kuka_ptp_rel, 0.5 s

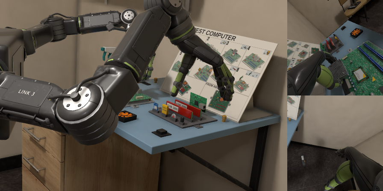R joints 91 43 -50 94 -115 104 -141, 538 -240 994, 0 0 -100, 100 0 0, 96, tips 15 -12 123, 21 106 124, 4 106 125, -13 107 122, -28 104 102. L joints 102 71 -91 76 121 -79 -55, 486 412 870, 0 0 -100, -50 87 0, 53, tips 15 -13 124, 24 -81 125, 6 -81 125, -10 -42 56, -22 -41 51. Torso joints 227. Base. Camera 271 -1140 1253, 15 95 -28, 99 -13 7

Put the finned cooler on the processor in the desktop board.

R: PTP_REL {A1 0.00, A2 -0.10, A3 -0.06, A4 -0.23, A5 -0.06, A6 -0.07, A7 -0.11}
L: PTP_REL {A1 -0.87, A2 10.68, A3 1.10, A4 13.69, A5 -0.98, A6 1.52, A7 3.28}
L: GRIP(38.4)
